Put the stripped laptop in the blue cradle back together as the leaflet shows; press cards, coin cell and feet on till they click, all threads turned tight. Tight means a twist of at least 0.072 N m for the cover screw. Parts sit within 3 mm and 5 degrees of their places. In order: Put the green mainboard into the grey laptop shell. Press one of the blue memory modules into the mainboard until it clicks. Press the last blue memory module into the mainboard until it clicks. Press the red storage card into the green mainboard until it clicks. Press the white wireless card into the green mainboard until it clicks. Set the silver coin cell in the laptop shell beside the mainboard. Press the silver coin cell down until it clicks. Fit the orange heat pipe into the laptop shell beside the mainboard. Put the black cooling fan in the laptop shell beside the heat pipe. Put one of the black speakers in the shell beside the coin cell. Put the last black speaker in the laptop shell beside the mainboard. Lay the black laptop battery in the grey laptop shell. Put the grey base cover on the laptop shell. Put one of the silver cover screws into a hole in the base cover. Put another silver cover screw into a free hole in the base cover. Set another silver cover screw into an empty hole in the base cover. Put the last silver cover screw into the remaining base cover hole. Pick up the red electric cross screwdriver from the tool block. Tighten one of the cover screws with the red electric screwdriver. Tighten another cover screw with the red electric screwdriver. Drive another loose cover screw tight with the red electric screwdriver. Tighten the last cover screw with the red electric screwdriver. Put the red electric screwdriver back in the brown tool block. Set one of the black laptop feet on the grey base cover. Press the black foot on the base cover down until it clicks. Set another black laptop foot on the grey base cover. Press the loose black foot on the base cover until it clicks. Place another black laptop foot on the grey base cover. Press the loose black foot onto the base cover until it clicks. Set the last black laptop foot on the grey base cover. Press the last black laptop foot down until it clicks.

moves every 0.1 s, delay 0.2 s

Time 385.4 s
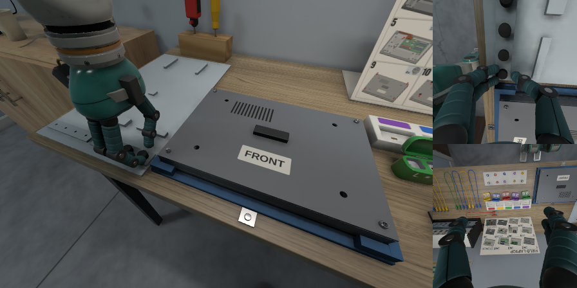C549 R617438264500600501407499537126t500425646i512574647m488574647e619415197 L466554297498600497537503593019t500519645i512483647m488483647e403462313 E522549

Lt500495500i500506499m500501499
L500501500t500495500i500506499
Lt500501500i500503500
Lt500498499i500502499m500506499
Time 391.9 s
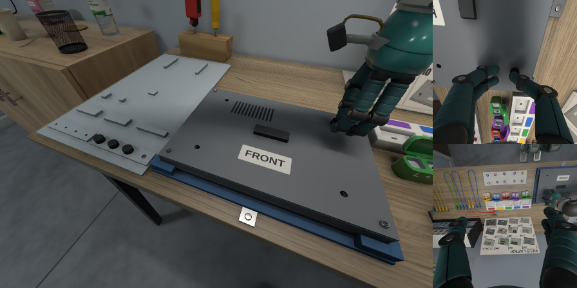C549 R617438264500600501407499537126t500425646i512574647m488574647e620415197 L555545306500600498536502593015t500515643i512483646m488482646e483468309 E522549

L498516496t500507504
Lt500509505
L497516496t500510506
Lt500511506
Lt500512507
Lt500513507
Lt500514507
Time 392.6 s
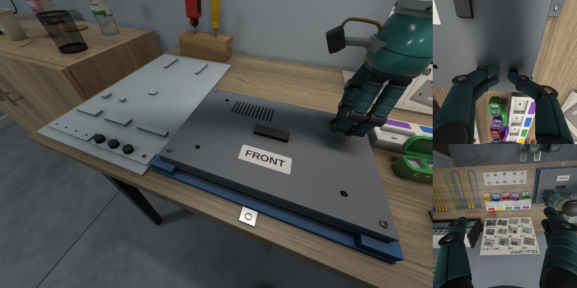C549 R617438264500600501407499537126t500425646i512574647m488574647e620415198 L555545306500600499536501593014t500514642i512483646m488482646e483468309 E522549

L500502500499500501500t500515507
L499503498498501502500t500516507
L496502500t500515505
L491495501
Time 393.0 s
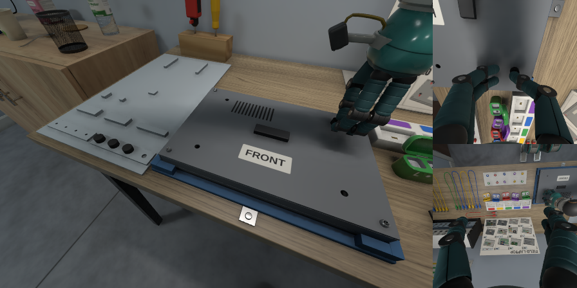C549 R617438264500600501407499537126t500425646i512574647m488574647e620415198 L555544305500600499536501593018t500518646i512483646m488482646e483467310 E522549

L477491503
L459491500t500499499
L444494498t500491496
L438498497t500490496
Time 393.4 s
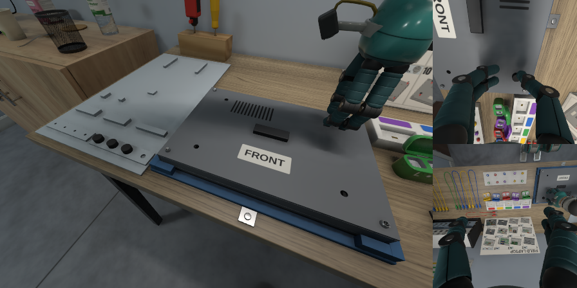C549 R617437264500600501407499537126t500425646i512574647m488574647e619415197 L548541305499600498537502593030t500530650i512483646m488482646e479465312 E522549

L436500496499500501500t500492497
L436501496
L436501496
L436501496
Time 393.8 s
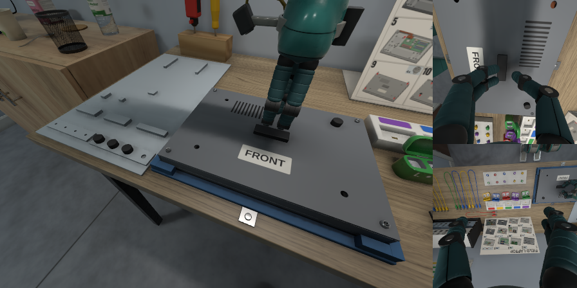C549 R617437264500600501407499537126t500425646i512574647m488574647e619415197 L518540304499600498537502593020t500519646i512483646m488482646e449461322 E522549

L437500496
L437500497e441488491
L437501497e441486485
L437501496
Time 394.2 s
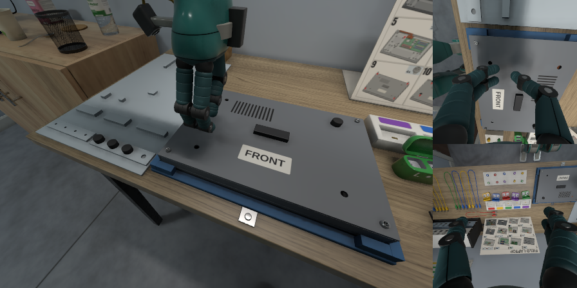C549 R617437264500600501407499537126t500425646i512574647m488574647e620415197 L490540302499600498537502593019t500519646i512483646m488482646e422457320 E522549

L441505496
L446513497
L461517498
L480519499
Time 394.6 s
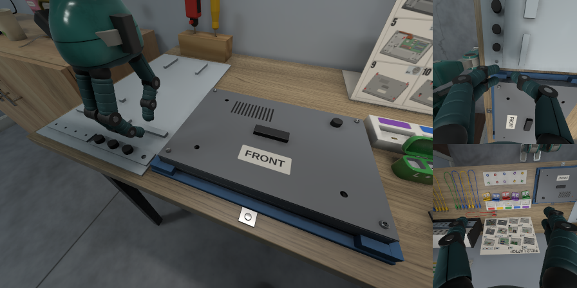C549 R617438264500600501407499537126t500425646i512574647m488574647e620415197 L464543301499600498537502593019t500519646i512483646m488482646e397454309 E522549

L494515500
L500507500
hold
hold
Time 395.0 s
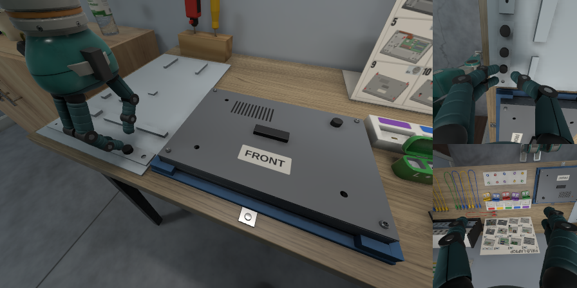C549 R617438264500600501407499537126t500425646i512574647m488574647e619415197 L458548300498600498537503593019t500519646i512483646m488482646e393455307 E522549

hold
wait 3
L500507499
L500513499499499500500e505506503
L500515499e505506504
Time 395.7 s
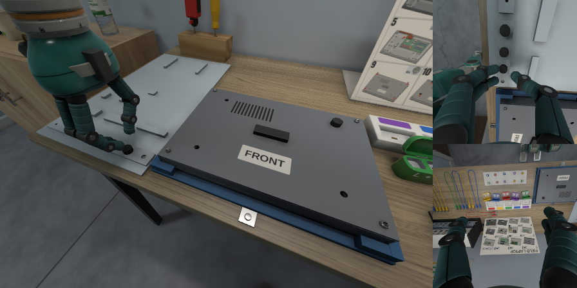C549 R617438264500600501407499537126t500425646i512574647m488574647e619415197 L458549300498600498537503593019t500519646i512483646m488482646e394456307 E522549

L500512500
hold
L500501501
hold
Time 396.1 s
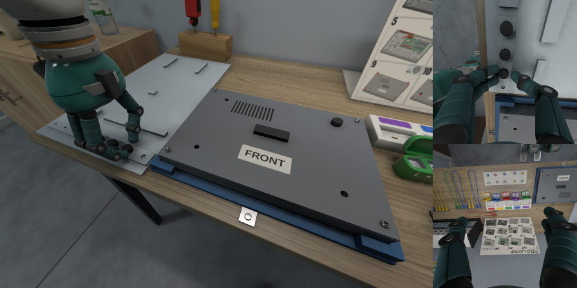C549 R617437264500600501407499537126t500425646i512574647m488574647e619415197 L458554300498600497536504593019t500519646i512483646m488482646e395458309 E522549

Lt500495500i500504500m500504500
hold
Lt500495500i500504500m500504500
Lt500495500i500505500m500504500
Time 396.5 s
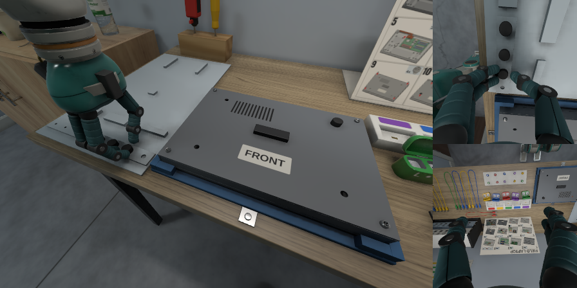C549 R617438264500600501407499537126t500425646i512574647m488574647e619415197 L458554300498600497536504593014t500515646i512485646m488485646e395458309 E522549

Lt500499500i500505500m500504500
Lt500498499i500501500m500501500
Lt500495498i500502499m500503499
Lt500493497i500502498m500503498
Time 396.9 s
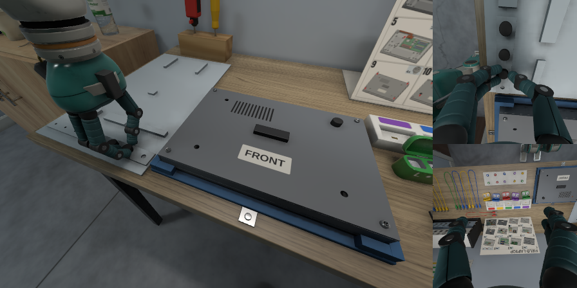C549 R617438264500600501407499537126t500425646i512574647m488574647e619415197 L458554300498600497536504593010t500514646i512488647m488486647e395458309 E522549

Li500504498m500504498
hold
Lm500505498
hold
